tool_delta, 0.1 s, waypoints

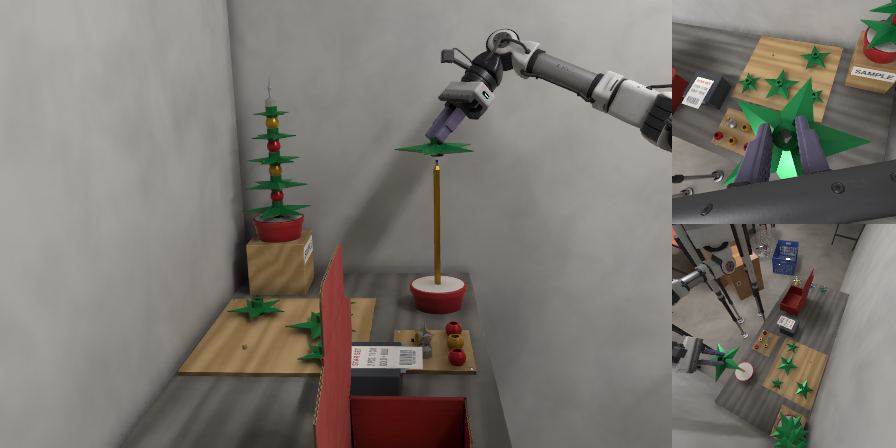R 194 160 1355, -65 70 -28, -39 0 92, 25. Base. Camera 512, -1 24 97, 100 4 0

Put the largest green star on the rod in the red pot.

R495499505501500499492 B500500500
